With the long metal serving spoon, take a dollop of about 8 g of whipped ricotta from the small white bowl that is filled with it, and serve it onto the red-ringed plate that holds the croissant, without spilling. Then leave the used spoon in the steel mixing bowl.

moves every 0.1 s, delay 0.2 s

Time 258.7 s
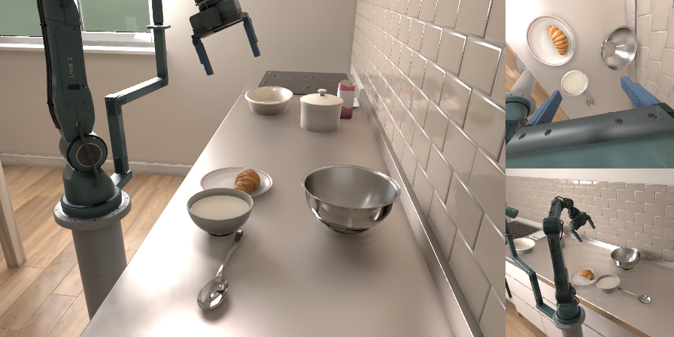C524 R488544483535591476591461488110

R499526468472457514500
R499526468473458516460
R499526468474458518460
R499528466474458520460
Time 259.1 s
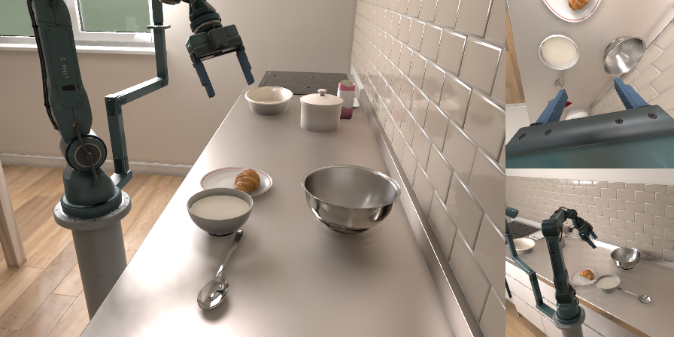C524 R488555470538585463583486554076

R498529466474459521500
R498530465475460523500
R498531464476460526500
R497533462477461527500
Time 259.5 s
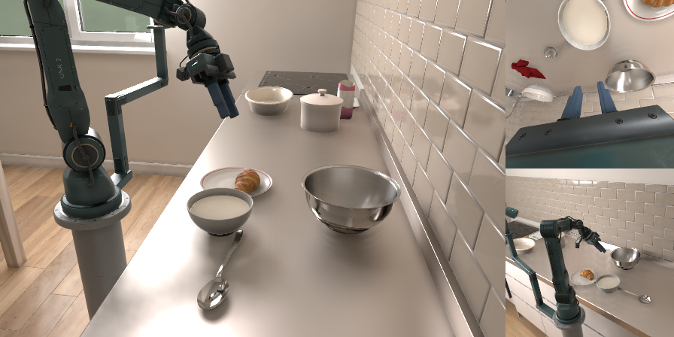C524 R488567457538581456537530588029

R497535461479462528500
R497536460482464529500
R496538458484465531500
R495540457486466531500
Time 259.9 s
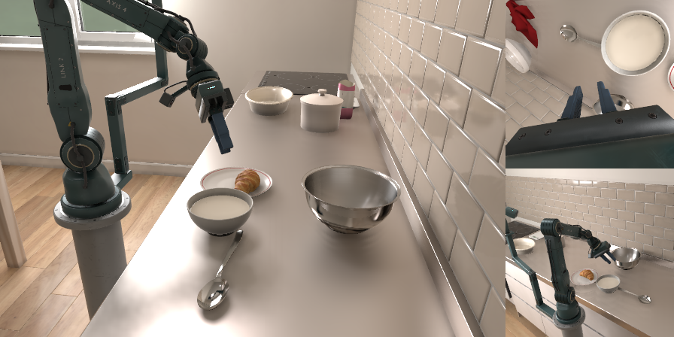C524 R487580441533580450473558577029

R496541456489468529500
R496541457493472527500
R496540458496476524500
R497538462498480521500
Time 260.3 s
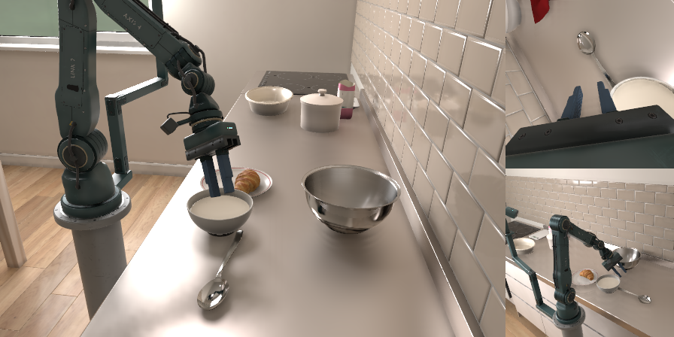C524 R485597423522583449422547543029

R497533468500485517500
R498525476501491512500
R498516483501495507500
R499509491500497504500
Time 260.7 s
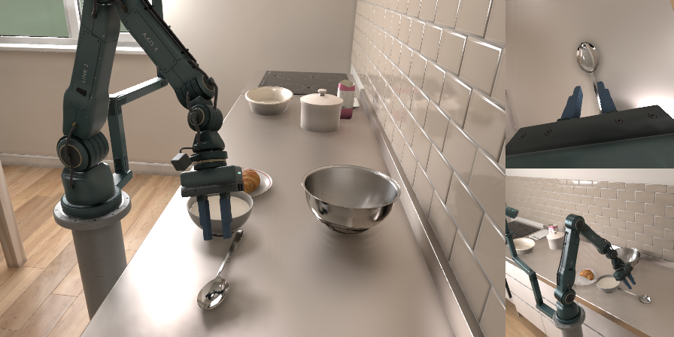C524 R483611409511587452405523520029

R500504496
hold
R500500500
hold
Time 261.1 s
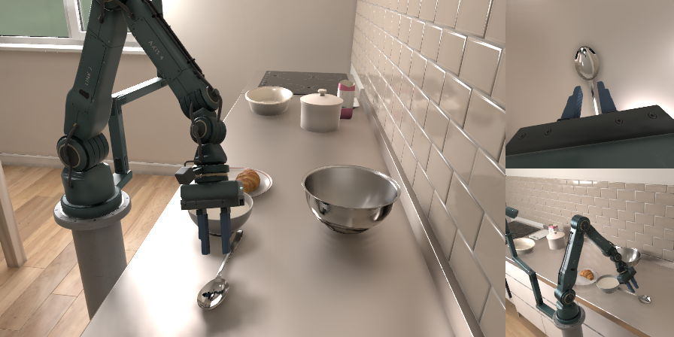C524 R483615405508588453403518516029

hold
R501505500
R502513500
R503523499
R504528498500501499490
R503524493
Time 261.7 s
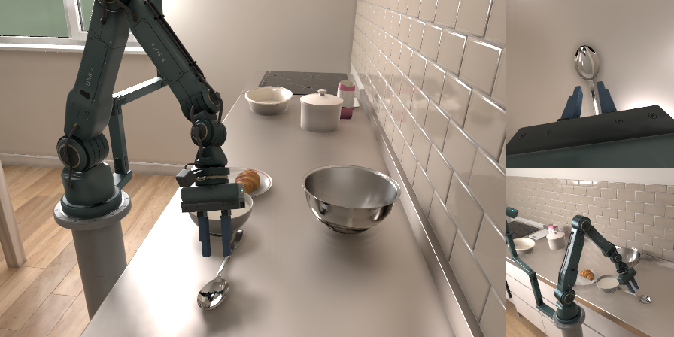C524 R483617405508588452403518516029

R501515487
R498507479
R496502475
R495500471
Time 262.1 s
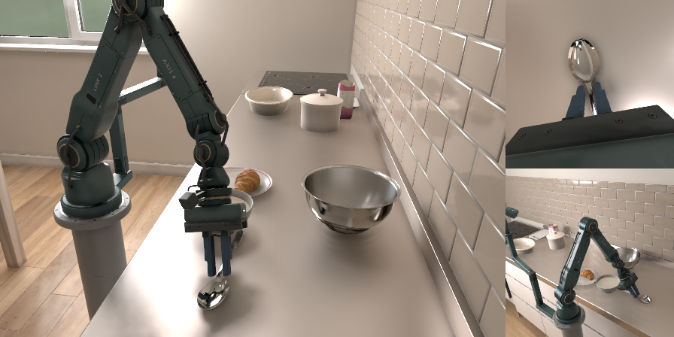C524 R485626403508588452403519517019

R495499468
R495500469
R495500474
R497500484497500501500
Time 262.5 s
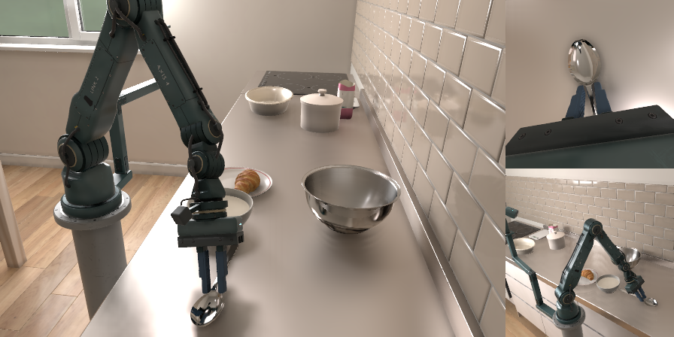C524 R483627391508588452403519517019

R499499494493501501500
R501500503486503503500
R501500507480504504500
R501499509477504504500
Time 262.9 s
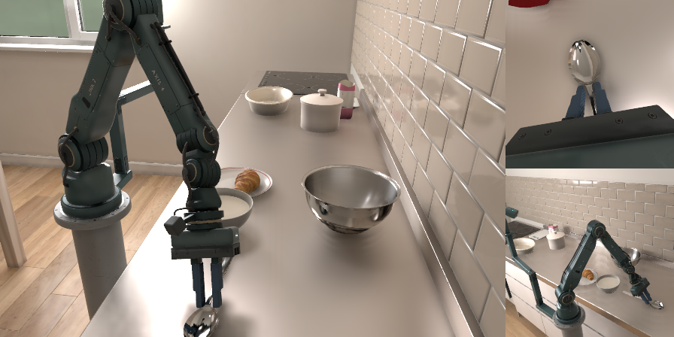C524 R481627384508587450403518517019

R501498508477504503500
R501498507481503503500
R501498505487502502481
hold
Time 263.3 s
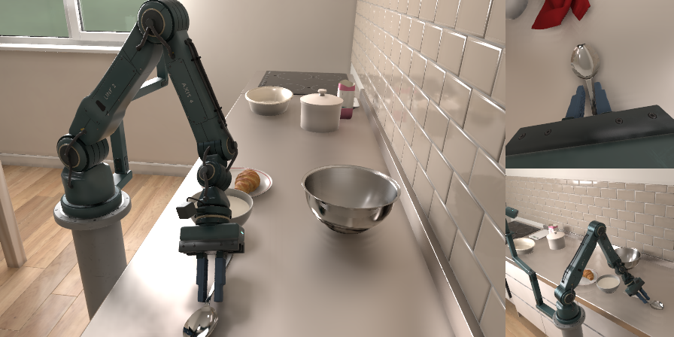C524 R482627387500568426403519517019

R500500501498501500500
hold
hold
hold
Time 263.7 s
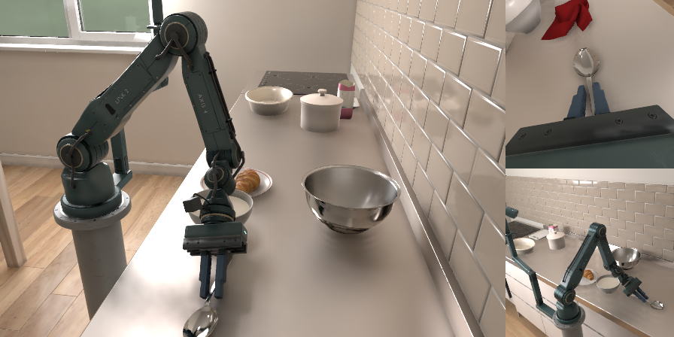C524 R482626388497558419403519517009

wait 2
R500494500
R500485500
R499473500502498501500
R498465501504496501500
